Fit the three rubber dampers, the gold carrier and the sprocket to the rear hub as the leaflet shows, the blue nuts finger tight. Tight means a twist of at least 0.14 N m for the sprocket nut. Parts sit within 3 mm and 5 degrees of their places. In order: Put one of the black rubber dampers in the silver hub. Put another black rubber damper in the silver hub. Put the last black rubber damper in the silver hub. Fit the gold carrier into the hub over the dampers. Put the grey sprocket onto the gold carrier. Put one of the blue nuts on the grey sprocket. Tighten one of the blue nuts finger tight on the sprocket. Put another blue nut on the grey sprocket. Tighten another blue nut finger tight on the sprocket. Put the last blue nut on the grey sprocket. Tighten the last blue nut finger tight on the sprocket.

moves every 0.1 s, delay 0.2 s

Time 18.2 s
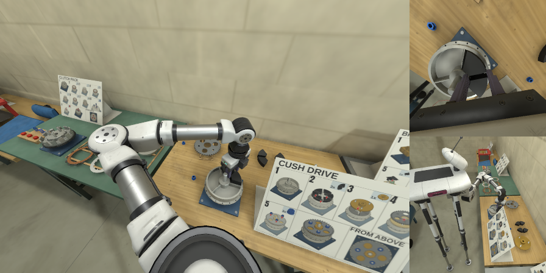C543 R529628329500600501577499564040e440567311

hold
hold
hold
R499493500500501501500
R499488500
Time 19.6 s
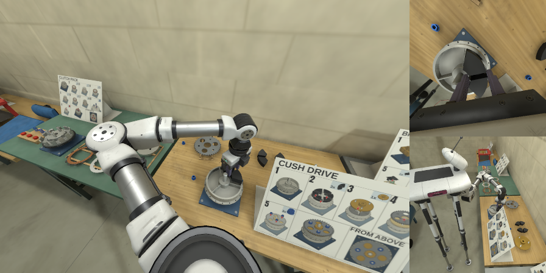C543 R529624329499600501578500563040e441565311

R500505500
R500505500
R500504500
R499504500
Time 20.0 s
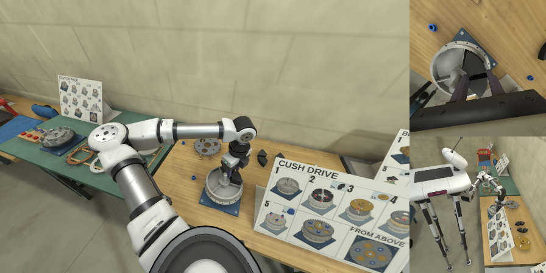C543 R529626329499600501579500562040e441566311

R499505500
R499506500
hold
R500499500
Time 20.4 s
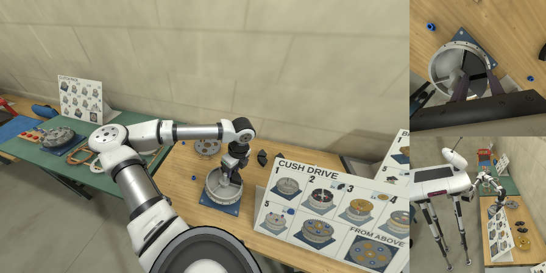C543 R529628329500600500578500562040e441567311

R500499500501501500500
hold
hold
hold
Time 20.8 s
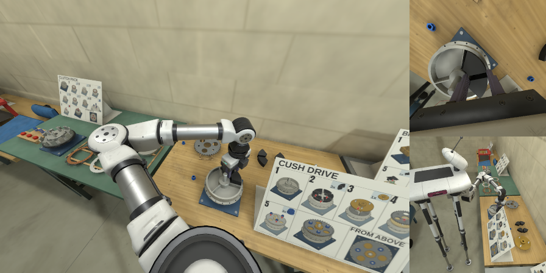C543 R529628329500600501578499562040e440567311

hold
R499499499500499501500
R499499499500497501500
R499500500500496501500
R499501500
R500503500
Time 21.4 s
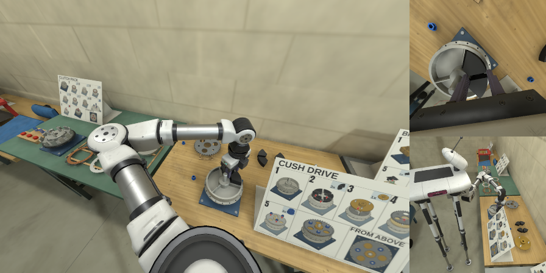C543 R529627329500600501577500564040e441566311

R500504500
R500504500
hold
hold
